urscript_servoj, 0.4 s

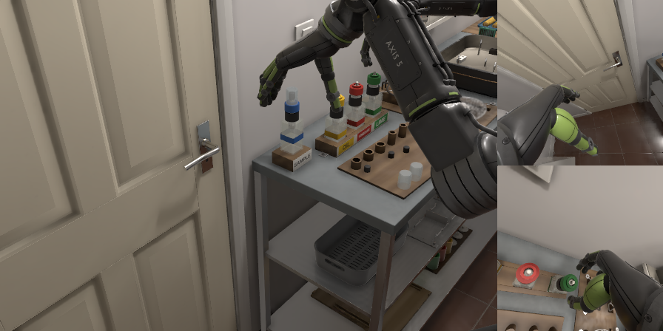R joints 123 69 -117 97 -105 78 -118, 500 -438 208, -11 7 -99, 81 -57 -13, 55, tips 15 12 124, 24 82 125, 7 82 125, -10 40 66, -21 39 59. L joints 131 60 -86 91 92 -97 31, 461 337 443, 0 0 -100, -100 0 0, 96, tips 15 12 123, 21 -106 124, 4 -106 125, -13 -107 122, -28 -104 102. Torso joints 458. Base. Camera 190 1091 831, 38 -75 -54, -90 -42 -4
servoj([2.1497, 1.2090, -2.0498, 1.6917, -1.8275, 1.3625, -2.0574]) # right
rq_move(108) # right
set_thumb([0.015, 0.012, 0.124]) # right
set_index([0.024, 0.082, 0.125]) # right
set_middle([0.007, 0.082, 0.125]) # right
set_ring([-0.010, 0.040, 0.066]) # right
set_little([-0.021, 0.039, 0.059]) # right
servoj([2.2849, 1.0506, -1.4996, 1.5837, 1.6090, -1.7009, 0.5397]) # left
rq_move(0) # left
set_thumb([0.015, 0.012, 0.123]) # left
set_index([0.021, -0.106, 0.124]) # left
set_middle([0.004, -0.106, 0.125]) # left
set_ring([-0.013, -0.107, 0.122]) # left
set_little([-0.028, -0.104, 0.102]) # left
set_torso([0.458])
set_base([0.000, 0.000, 0.0000])

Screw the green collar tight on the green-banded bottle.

servoj([2.1419, 1.2159, -2.0424, 1.5350, -1.5417, 1.2446, -2.7452]) # right
rq_move(107) # right
set_index([0.024, 0.081, 0.125]) # right
set_base([0.000, 0.000, 0.0003])
